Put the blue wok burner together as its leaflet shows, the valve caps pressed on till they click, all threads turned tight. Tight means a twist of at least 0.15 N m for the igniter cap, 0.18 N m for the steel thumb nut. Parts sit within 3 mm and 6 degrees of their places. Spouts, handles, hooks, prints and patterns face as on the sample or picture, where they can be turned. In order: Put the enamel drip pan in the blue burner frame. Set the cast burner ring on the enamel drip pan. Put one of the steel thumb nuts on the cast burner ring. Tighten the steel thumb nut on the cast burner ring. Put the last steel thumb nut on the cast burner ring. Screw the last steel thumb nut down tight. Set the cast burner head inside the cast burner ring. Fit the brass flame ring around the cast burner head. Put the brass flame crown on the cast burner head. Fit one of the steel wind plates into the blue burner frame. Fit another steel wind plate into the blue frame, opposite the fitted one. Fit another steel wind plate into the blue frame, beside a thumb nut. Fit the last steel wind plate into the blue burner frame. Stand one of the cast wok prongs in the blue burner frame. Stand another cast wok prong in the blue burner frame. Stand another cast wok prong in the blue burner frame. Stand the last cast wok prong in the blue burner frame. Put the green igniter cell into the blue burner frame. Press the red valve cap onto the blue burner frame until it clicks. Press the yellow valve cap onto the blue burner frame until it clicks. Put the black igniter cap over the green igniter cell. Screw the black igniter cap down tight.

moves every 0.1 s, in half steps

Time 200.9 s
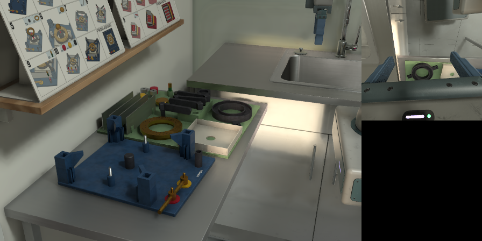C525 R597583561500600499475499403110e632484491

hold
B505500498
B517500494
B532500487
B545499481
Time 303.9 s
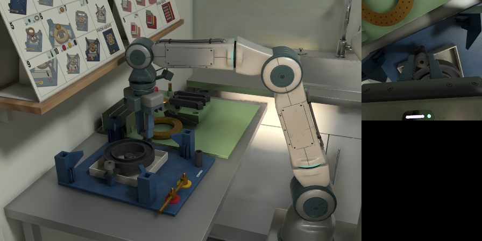C525 R473638517501600499574499432024e559586505

R500498500500608500500
R500498500500608500500
R500498500500608500500
R500498500500608500500
R500498500500608500500
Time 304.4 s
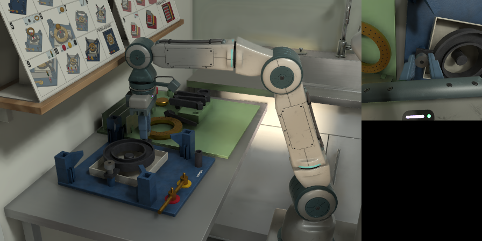C525 R473638517501600499472500404024e559586504

R499498502500608500500
R499498502500608500500
R499498502500608500500
R499498502500608500500
R499498502500608500500
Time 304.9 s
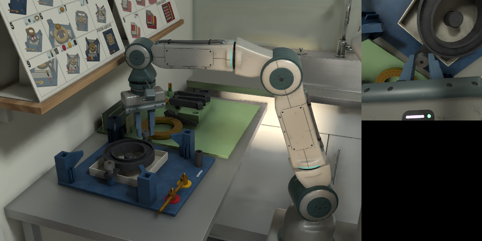C525 R472638517501600499404501472024e559586502

R499498502500608500500
R499498502500608500500
R499498502500608500500
R499496502500608500500
R501496503500608500500
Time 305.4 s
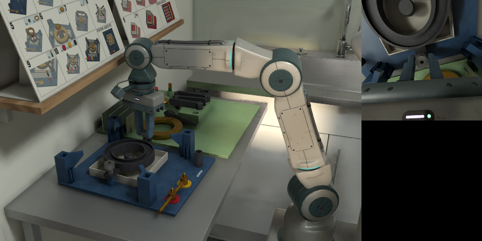C525 R472638517501600499425501566024e558586501

R502496501500606500500
R502496501500608500500e496502486
R502496501500600500500
R502496501500562500500
R502496501500524500500
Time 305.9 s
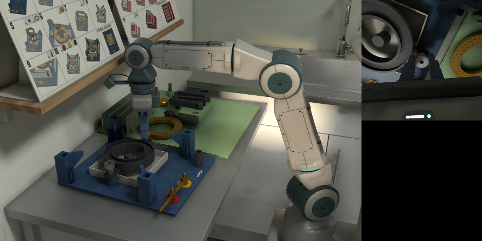C525 R472638517501600499501501600024e558586498

hold
hold
R502496501500498500514
hold
hold
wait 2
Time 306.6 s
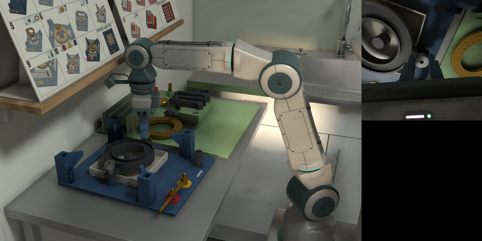C525 R472638517501600499503501600036e558586498

hold
R500500500500494500500
R500502500500456500500
R500500500500416500500
R500500500500398500500
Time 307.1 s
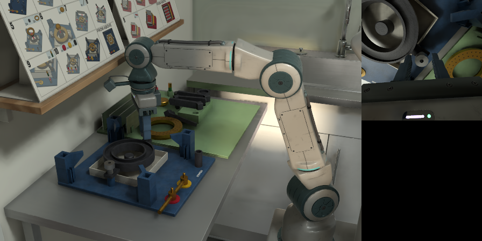C525 R473638517501600499463501593038e558586499

R500500500500396500500
R500500500500396500500
R500500500500394500500
R500500500500394500500
R500500500500394500500
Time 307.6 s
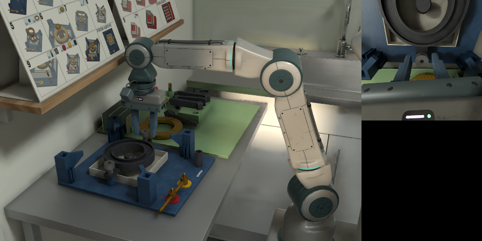C525 R472638517501600499402501521038e559586501

R500500500500396500500
R500500500500396500500
R500498500500394500500
R500498500500394500500
R500500500500394500500
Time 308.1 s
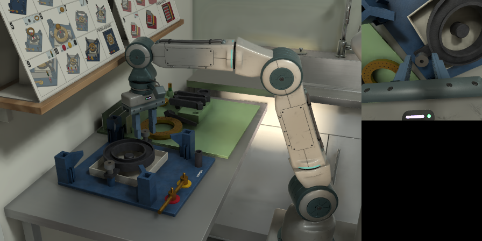C525 R472638517501600499429500430038e559586503

R500500500500396500500
R500500500500396500500
R500500500500394500500
R500500500500394500500
R500500500500394500500
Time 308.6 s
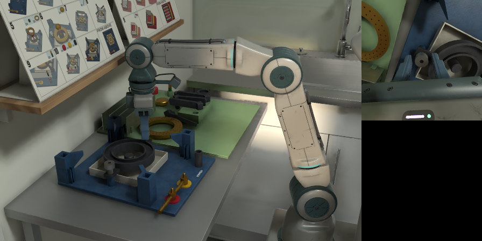C525 R472638517501600499518499402038e559586504

R500500500500396500500
R499500502500396500500
R500500500500394500500
R500500500500394500500
R500500500500394500500
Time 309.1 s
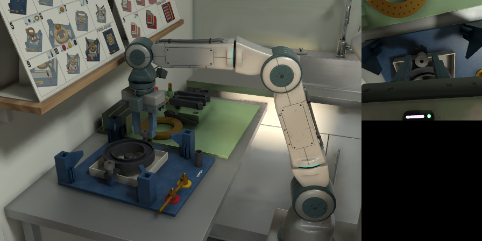C525 R472638517501600499592499461038e559586506

R500500500500396500500
R500498500500396500500
R500498500500394500500
R500500500500394500500
R500500500499402502500
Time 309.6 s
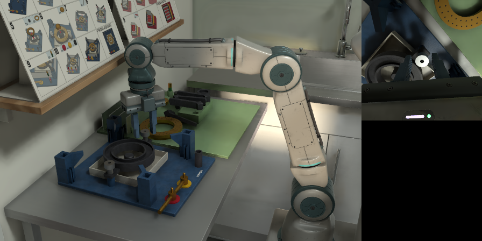C525 R472638517501600499584499554038e559586508

R502500501499438502500
R502500501500478500500
hold
hold
R500500500500500500462
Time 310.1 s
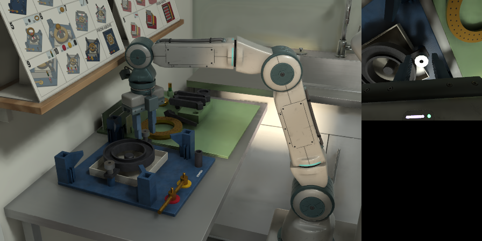C525 R473638517501600499573500569038e560586508

hold
hold
hold
R500500500500520500500
R500500500500556500500
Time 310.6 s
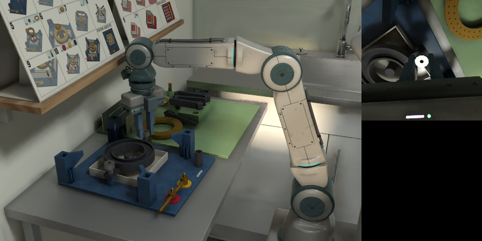C525 R472638517501600499580500560024e560586508

R500500500500560500500
R500500500500532500500
hold
hold
R500498500500544500500
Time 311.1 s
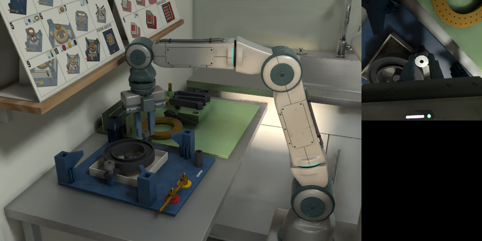C525 R472638517501600499593500538024e560586508

R500498500500586500500
R500498500500602500500
R500498500500604500500
R500498500500606500500
R500498500500606500500
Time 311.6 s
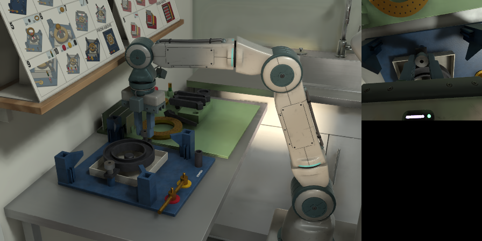C525 R472638517501600499584499446024e560586506

R500498500500604500500
R500498500500604500500
R500498500500606500500
R500498500500606500500
R500498500500604500500
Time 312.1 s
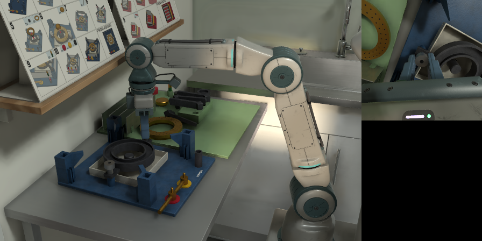C525 R472638517501600499502499400024e559586505

R500498500500604500500
R500498500500604500500e495500488
R500498500500604500500
R500498500500606500500
R500498500498606499500
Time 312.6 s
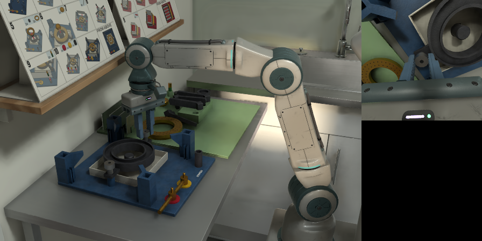C525 R472638517501600500418500442024e559586503

R500498500498604499500
R500498500500604500500
R500498500500604500500
R500498500498606499500
R500498500498608499500
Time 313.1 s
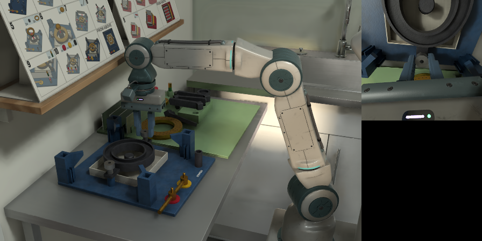C525 R472638517501600499406501533025e559586501

R500498500500610500500
R501498503500610500500
R499498502500608500500
R500498500500608500500
R500498500500604500500
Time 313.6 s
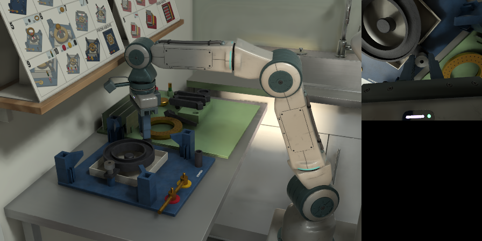C525 R472638517500600499473501596025e558586500

R502498501500568500500
R502498501501530498500
hold
hold
hold
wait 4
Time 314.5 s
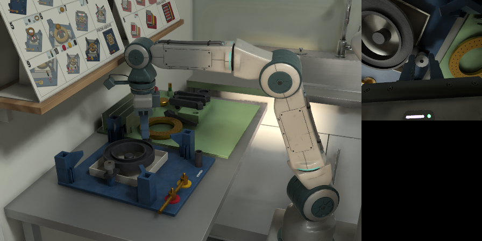C525 R472638517501600499493501600024e558586499

R499496502500502500514
hold
hold
hold
R501502498500478500500
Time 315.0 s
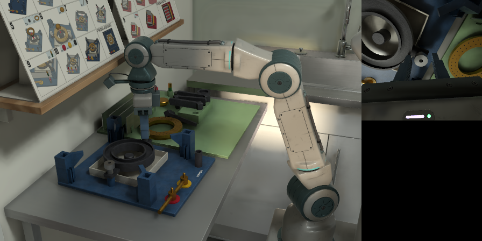C525 R472637517501600499494501600038e558586499

R501500498500436500500
R502500501499406502500
R501500503499396502500
R500500500500418500500
R498500499500460500500
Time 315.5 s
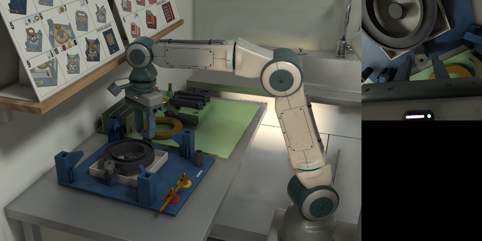C525 R473638517501600499429501570038e559586501

hold
R502498501500500500500
hold
R500500500500500500462
hold
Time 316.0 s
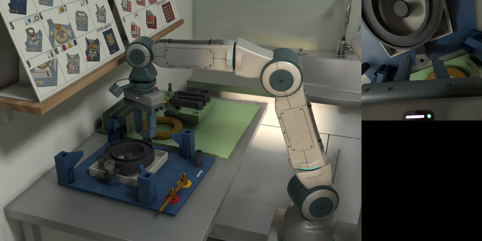C525 R473638517501600499425501567029e559586501

hold
hold
R500500500500520500500
R500500500500554500500
R500500500500560500500
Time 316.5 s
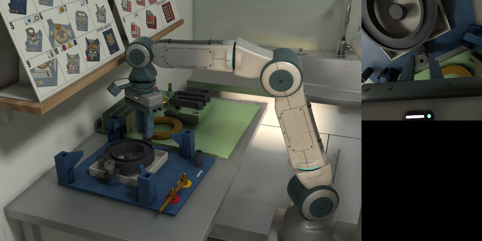C525 R473638517501600499438501579024e559586500

R500500500500536500500
hold
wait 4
R499502502
hold
hold
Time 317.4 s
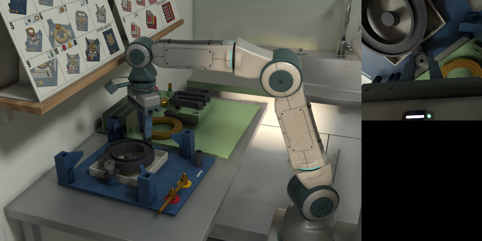C525 R472638517501600499450501587023e558586500

R500502500500502500515
hold
hold
R500500500500502500500
hold
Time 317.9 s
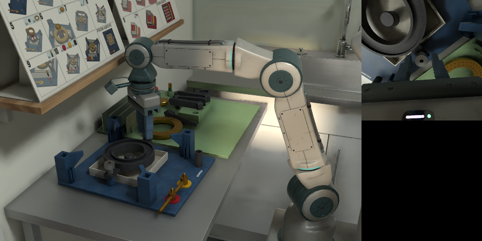C525 R472638517501600499451501587038e558586500

hold
R503482503
R510466509501496498500
R531474529502486492500
R551492552504478489500
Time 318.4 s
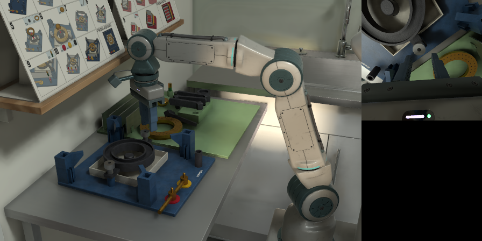C525 R477633522504600501445502584038e559586501

R557502573504474487500
R554504586502472486500
R546504594501474490500
R543500597502476492500
R543498597502476494500
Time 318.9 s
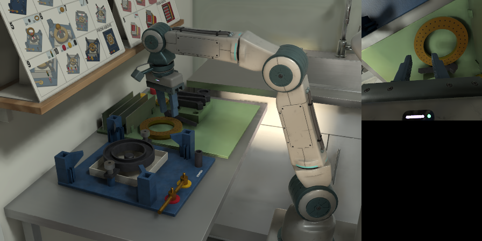C525 R489634543512599504429506570038e562585506

R543498597503476497500
R544498598503476499500
R543498596503476499532
R543498596504476499500
R543498596506476502500
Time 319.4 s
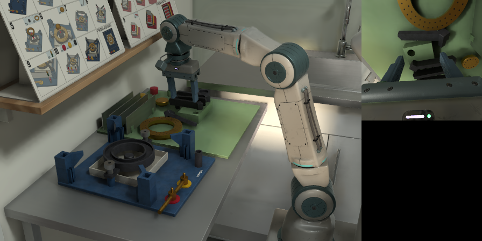C525 R501633572512599510414505550070e563585511

R543500596506476502500
R543500596504474501500
R543502596506474502500
R544506594506474502500
R539512584506476500500
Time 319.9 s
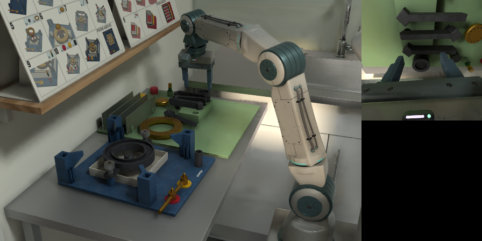C525 R513634598506599516404502529070e562586518

R532516571506478500500
R524516552506482502500e494504513
R514516534504486501500
R504510514
R503502505500498500500
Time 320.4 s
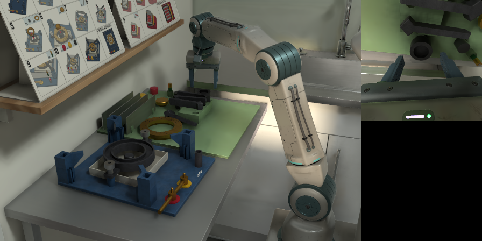C525 R517638608503598519401500517070e561588522

hold
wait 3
R501500498
hold
hold
hold
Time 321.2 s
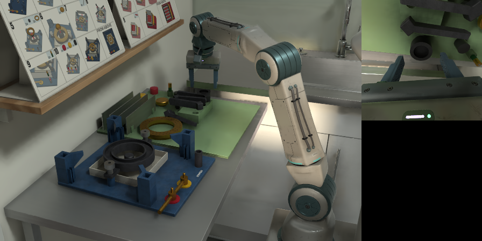C525 R517638608503598519401500516070e561588522

R501510498
R501522498
R500536500
R500542500
R500532500
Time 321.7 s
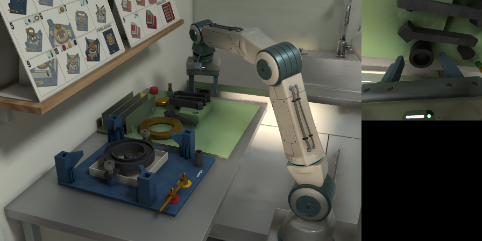C525 R517645608503598519401500516070e561587521

R500518500
hold
hold
hold
R500500500500500500460
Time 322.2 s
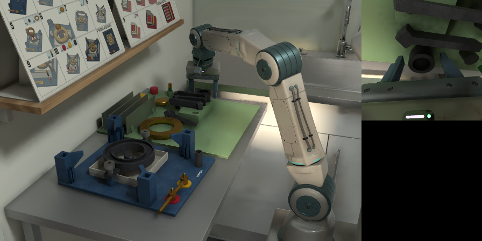C525 R517647608503598519401500516070e561587521

R500500500500500500460
R500500500500500500460
R500500500500500500490
R500500500500500500490
R500500500500500500490
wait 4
R500488500
R498474499
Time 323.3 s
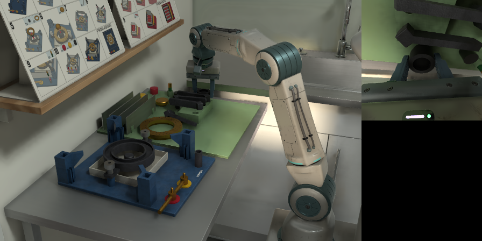C525 R517646608503598519401500516047e561587521

R497458495
R495446488
R490432478
R484424465502500501500
R474424443
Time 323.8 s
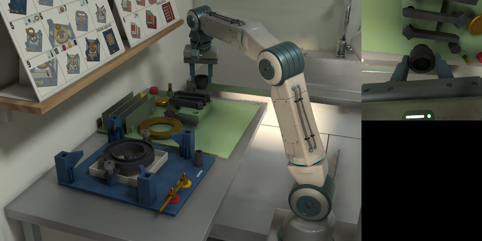C525 R514630602503598520401500516047e562587520

R465432426
R459450411
R455468404
R454480399
R455490398
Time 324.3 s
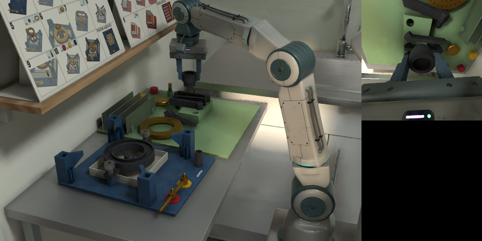C525 R503620577504598520401500516047e567584512

R453496397499498502500
R453498397
R453502397
R452502399
R452504399
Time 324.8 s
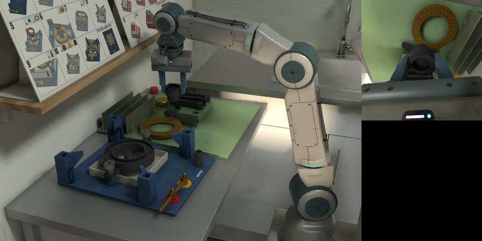C525 R490620549503598520401500516047e569583506

R452506399
R452506399
R452508399
R450510398
R450512400
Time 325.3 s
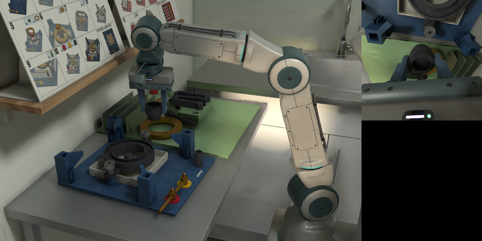C525 R477623521503598521401500516047e563585501

R447516403
R447522408
R452530420498500499500
R459534437
R468532456498500499500
